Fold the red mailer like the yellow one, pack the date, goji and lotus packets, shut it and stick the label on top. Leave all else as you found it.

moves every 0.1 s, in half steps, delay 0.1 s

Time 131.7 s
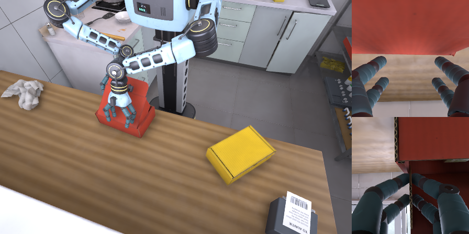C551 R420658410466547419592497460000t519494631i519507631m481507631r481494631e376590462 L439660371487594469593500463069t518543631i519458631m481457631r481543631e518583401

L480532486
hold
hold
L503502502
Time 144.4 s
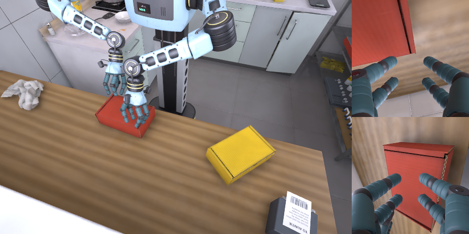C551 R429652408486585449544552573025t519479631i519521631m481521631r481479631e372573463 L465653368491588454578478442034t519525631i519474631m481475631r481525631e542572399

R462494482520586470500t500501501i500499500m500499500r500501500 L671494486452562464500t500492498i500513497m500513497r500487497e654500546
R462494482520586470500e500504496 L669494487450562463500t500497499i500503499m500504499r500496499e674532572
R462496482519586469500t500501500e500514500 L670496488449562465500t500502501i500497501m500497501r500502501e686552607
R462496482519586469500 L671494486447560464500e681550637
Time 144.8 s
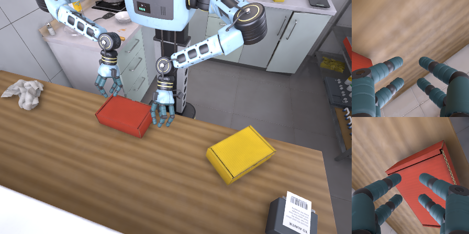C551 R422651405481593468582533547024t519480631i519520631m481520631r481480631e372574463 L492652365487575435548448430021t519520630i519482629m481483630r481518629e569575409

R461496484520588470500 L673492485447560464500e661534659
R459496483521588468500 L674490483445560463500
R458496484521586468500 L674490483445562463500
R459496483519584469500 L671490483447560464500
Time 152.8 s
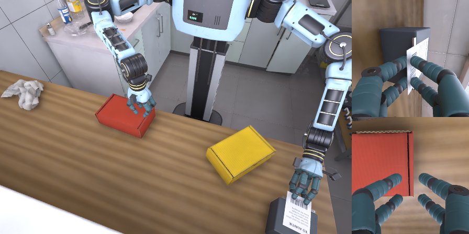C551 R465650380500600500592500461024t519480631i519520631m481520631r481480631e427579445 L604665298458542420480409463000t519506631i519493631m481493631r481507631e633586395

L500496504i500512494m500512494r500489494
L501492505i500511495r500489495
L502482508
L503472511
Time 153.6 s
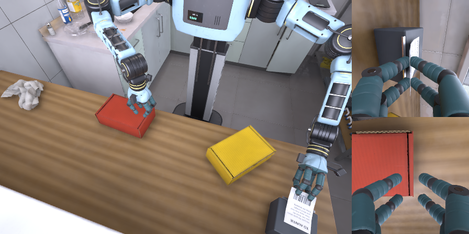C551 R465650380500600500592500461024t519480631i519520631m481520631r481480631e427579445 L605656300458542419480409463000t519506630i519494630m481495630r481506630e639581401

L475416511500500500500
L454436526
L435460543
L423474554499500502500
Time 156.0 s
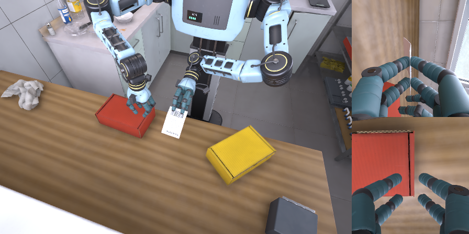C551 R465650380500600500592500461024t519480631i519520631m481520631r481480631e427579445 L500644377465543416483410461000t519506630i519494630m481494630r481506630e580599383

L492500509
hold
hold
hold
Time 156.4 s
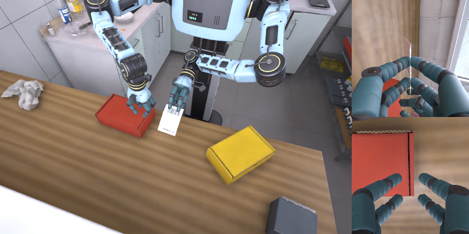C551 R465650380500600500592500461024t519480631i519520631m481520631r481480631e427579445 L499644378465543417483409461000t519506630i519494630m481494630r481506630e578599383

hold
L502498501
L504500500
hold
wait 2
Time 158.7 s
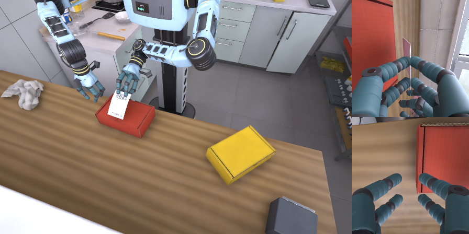C551 R408650400500600500593500462024t519480631i519520631m481520631r481480631e370579464 L442644399466543416484410461000t519505631i519494630m481494630r481506630e523599404

hold
hold
hold
hold
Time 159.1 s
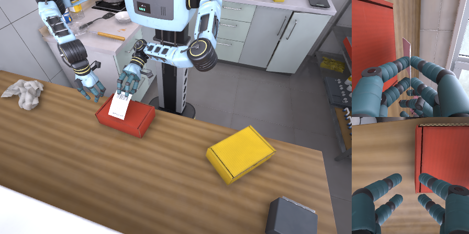C551 R410650400500600500593500462024t519480631i519520631m481520631r481480631e371579465 L444644398466543416484410461000t519505631i519494630m481494630r481506630e523599404

hold
hold
hold
L505516508
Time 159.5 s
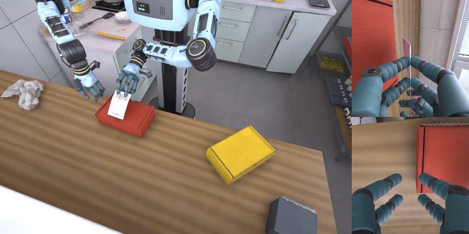C551 R409650400500600500593500462024t519480631i519520631m481520631r481480631e370579465 L443644398466543416484410461000t519505631i519494630m481494630r481506630e523599404

L508532514
L509546520
R505500499 L510550522t500493496
R531510484 L510548522
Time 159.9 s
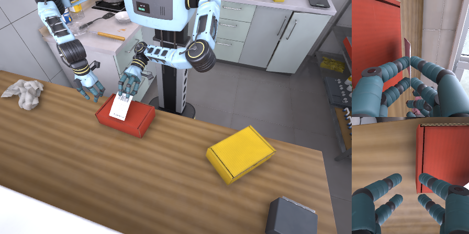C551 R409650400500600500593500462024t519480631i519520631m481520631r481480631e371579464 L444650400466542416484409461000t519505631i519494630m481494630r481506630e522603406

R559522463 L512546523
R590528447 L509540520
R611528439 L510536515
R622528440 L507522509
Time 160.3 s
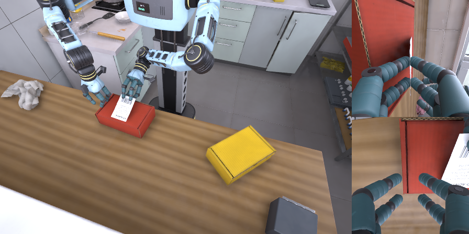C551 R420654393500600500593500462024t519480631i519520631m481520631r481480631e380582456 L446657404466542416484409461000t519505631i519494630m481494630r481506630e522606408

R621532449e609520439
R595536466e588518457
R564538482e566522472
R532534493e534520490
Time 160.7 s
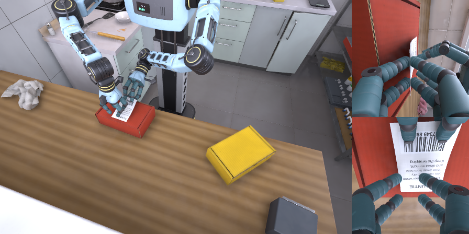C551 R437660386500600501593501462024t519480631i519520631m481520631r481480631e395586447 L446658404466543416484409461000t519505631i519494630m481494630r481506630e522607408

R513526498
R504516500
hold
R501508503i500501500
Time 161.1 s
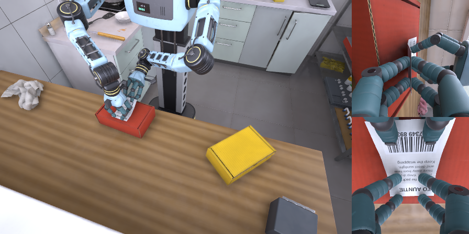C551 R438662385500600500593500462023t519480631i519519631m481520631r481480631e398587447 L446658404466543416484410461000t519505631i519494630m481494630r481506630e522607408

hold
Rt500500501i500502500 L499498502499500502500
Ri500502501
hold
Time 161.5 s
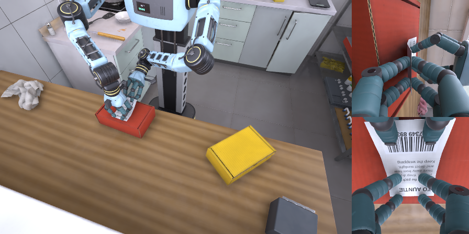C551 R438662385500600500593501462023t519480631i519519631m481520631r481480631e398588447 L446658404466542416484409461000t519505631i519494630m481494630r481506630e522607408

Ri500502501
R501510503t500499501 Lt500496499i500505498m500505498r500494497
R501514503 Lt500499500i500499500m500501500r500499500
R501516503 L500498500t500502500i500498500m500498500r500502500
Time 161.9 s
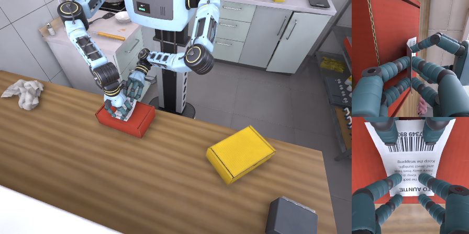C551 R438662385499600500593501462023t519480631i519519631m481520631r481480631e398588447 L446658404466542416484409461000t519506631i519493631m481493631r481507631e522607408

R501516503 Lt500504500i500496500m500496500r500504500
R501516503i500503501m500501500 Lt500509500i500494500m500493500r500507500
L500500500i500494499m500493500r500507500
Rm500501501 Li500495499m500496500r500504500
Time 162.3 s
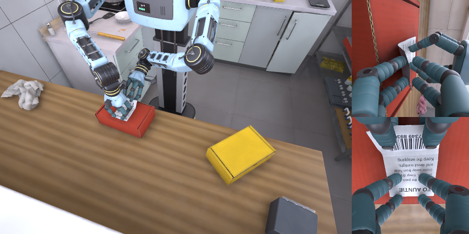C551 R438663385499600500593500462023t519480631i519520631m481520630r481480631e398588447 L446658404466542416485409461012t519513631i519485631m481487631r481513631e522607408

Lm500498500r500502500
hold
L501498503
Rm500502501 L504498509i500502499
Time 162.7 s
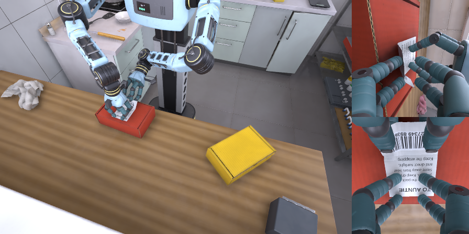C551 R439663385499600499593500462024t519480631i519520631m481519630r481480631e398588447 L446658404466542416485409461018t519515631i519481631m481485631r481515631e522607408

Rt499499500r500500501 L507498516
Rm500502502 L511496525i500504499
L514494534i500503500
Ri500503501r500501501 L517492545i500505499m500503499
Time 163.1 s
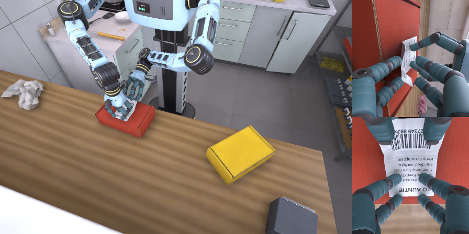C551 R439663385500600499593500462024t518479631i519520631m481519631r481479631e398588447 L447658406466542416485409461020t519515631i519479632m481481632r481515631e522608409

Rm500503502 L519492551m500505498
Rm500504502 L515494541i500505499m500507497
Lm500503499
Rt501500500m500505501 Li500501500
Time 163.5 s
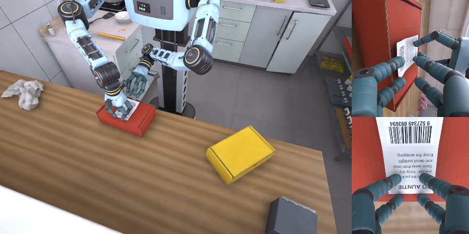C551 R439662385500600499593500462025t518480631i519521631m481518631r481481631e398588447 L450657413466542416485409461014t519515631i519485631m481486631r481515631e521610410

Rr500499501
hold
Ri500501500m500505502r500498502
hold
Rm500506502r500497502 L499500497
R499516502503498499500 L498502496
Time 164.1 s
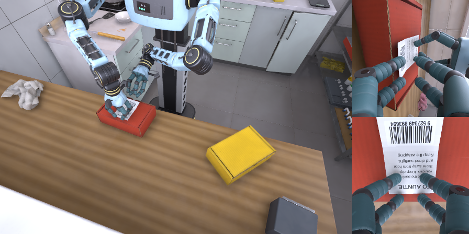C551 R439662385500600499592500462026t519480631i519521631m481519631r481482631e398588447 L450657413466542416485409461013t519515631i519485631m481485631r481515631e521610410

Rr500496502
Ri500499500
Rr500495502
Rm500507502
hold
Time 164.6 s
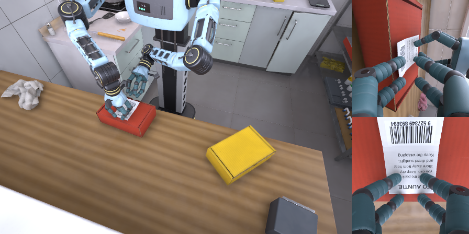C551 R439662385500600499593500462025t519480631i519521631m481519631r481482631e398588447 L449658413466542416485409461013t519515631i519485631m481485631r481515631e521610410

R499514502r500494502
R499502502500500500500i500499500 L511500513
R501486503496500502500 L526500530500502500500
R504480512495502501500i500499500m500508502r500493502 L551500531
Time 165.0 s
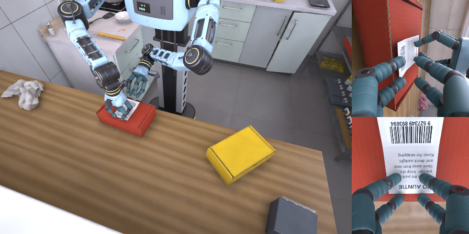C551 R439662385499600498593500462025t519480631i519520631m481521632r481479632e397588447 L451658414466542416484409461013t519515631i519485631m481485631r481515631e521611410

R511482525m500506501r500496501 L579498517e564500494
R514496532m500498499r500502499 L605494488e614496493
R510516522500500500500m500495499 L620492460e658488501
R505522510m500495499r500504499 L627490436e687476514
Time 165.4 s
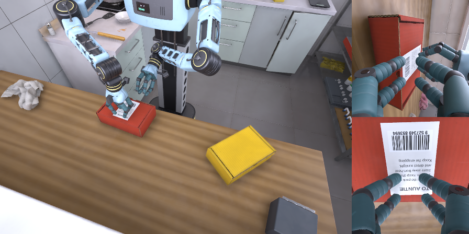C551 R440661389499600496592500461024t519480631i519520631m481524632r481478632e394587448 L465657414465542416484409461013t519515631i519485631m481485631r481515631e536610409

R502518504r500502499 L627488425e687452523
R501500503m500498499 L616486427
R500486504 L599486436
R509482528r500501500 L567488454
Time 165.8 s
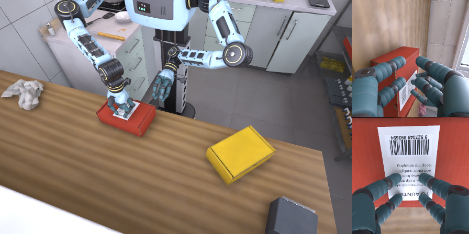C551 R441662389499600497592500462024t519480631i519520631m481520631r481479631e394587448 L484655402465542417484409461013t519515631i519485631m481485631r481515631e563602413

R522484560 L539492474
R526500569
R517518550
R506524525
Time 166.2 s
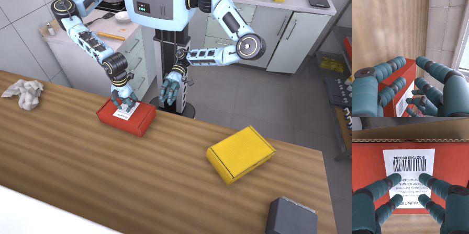C551 R444661397499600496592500462024t519480631i519520631m481520631r481480631e391587450 L489654398465542416484409461013t519515631i519485631m481485631r481515631e570598415

hold
R501500503
R501484503e499488497
R505480515t500501500e493484500
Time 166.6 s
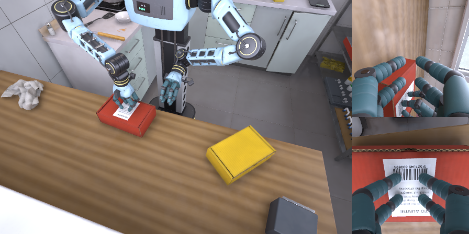C551 R444663398499600497592500462024t519479631i519520631m481520631r481480631e391587450 L489654398465542416484409461013t519515631i519485631m481485631r481515631e569598415

R509482531
R512500535
R508518526
R503524514
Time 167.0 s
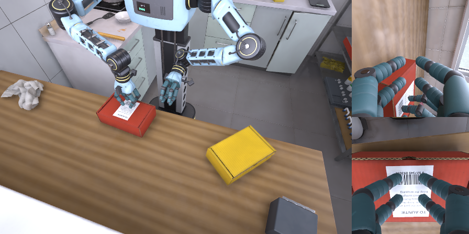C551 R446662402499600497592500462023t519480631i519520631m481520631r481480631e389586451 L489654398465542416484409461013t519515631i519485631m481485631r481515631e569598415

hold
R499496502
R499476502
R498448499503500499500t500499500
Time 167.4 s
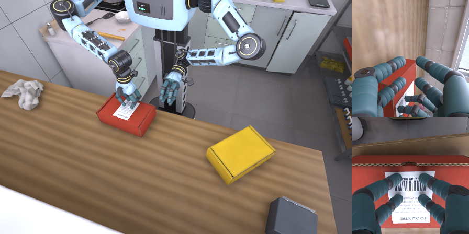C551 R446662403499600497592500462023t519480631i519520631m481520631r481480631e389587451 L489654398465542416484409461013t519515631i519485631m481485631r481515631e569598415

R494422494505500499500
R471414501507500497500
R434418516e446456528
R398434537
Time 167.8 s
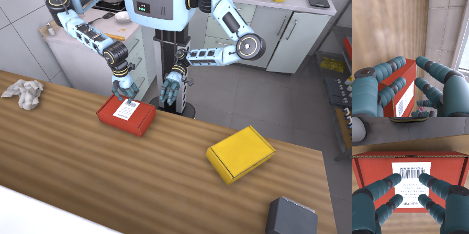C551 R442650402500600500592500461024t519479631i519520631m481520631r481480631e385581452 L489654398465542416484409461013t519515631i519485631m481485631r481515631e569598415

R376452556
R380472561
R399486556
R432494539
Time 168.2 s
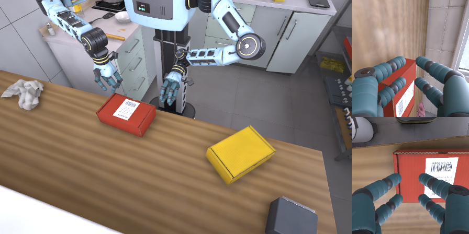C551 R424644411500600499592499462024t519479631i519520631m481520631r481480631e370577465 L489654398465542416484409461013t519515631i519485631m481485631r481515631e569598415

hold
hold
hold
hold
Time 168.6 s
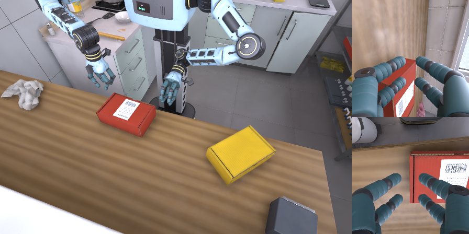C551 R419644413500600500592500462024t519479631i519520631m481520631r481480631e367577468 L489654398465542416484409461013t519515631i519485631m481485631r481515631e569598415

hold
hold
R499500502
L500498504
R501502503
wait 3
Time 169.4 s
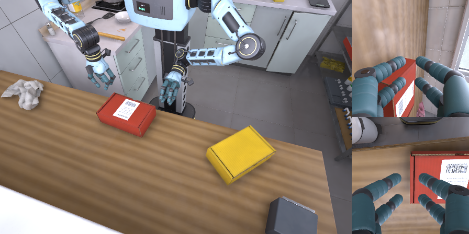C551 R419644413500600500592500462024t519479631i519520631m481520631r481480631e367577468 L489654399465542416484409461013t519515631i519485631m481485631r481515631e569598415

hold
hold
hold
hold
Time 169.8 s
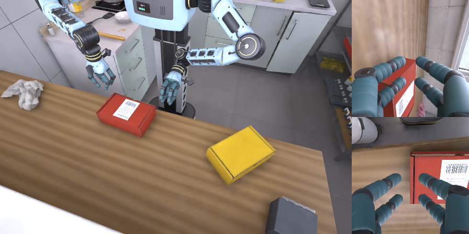C551 R419644413500600500592500462024t519479631i519520631m481520631r481480631e367577468 L489654399465542416484409461013t519515631i519485631m481485631r481515631e569598415

hold
hold
hold
